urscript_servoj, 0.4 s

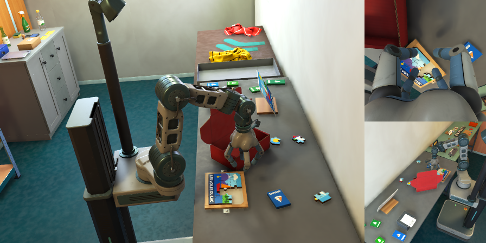R joints 64 -82 4 119 0 57 109, 431 -52 98, 0 0 -100, -1 -100 0, 58, tips 0 -38 157, 38 0 157, 0 38 157, -38 0 157. Torso joints 576. Base. Camera 222 -1209 1022, -1 86 -52, 99 -5 -11
servoj([1.1132, -1.4271, 0.0726, 2.0795, -0.0053, 0.9906, 1.9012])
rq_move(164)
set_thumb([0.000, -0.038, 0.157])
set_index([0.038, 0.000, 0.157])
set_middle([0.000, 0.038, 0.157])
set_ring([-0.038, 0.000, 0.157])
set_torso([0.576])
set_base([0.000, 0.000, 0.0000])

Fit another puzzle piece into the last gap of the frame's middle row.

servoj([0.8428, -1.2257, 0.3461, 1.7228, 0.0041, 1.0704, 1.8243])
rq_move(163)
set_base([0.000, 0.000, -0.0001])
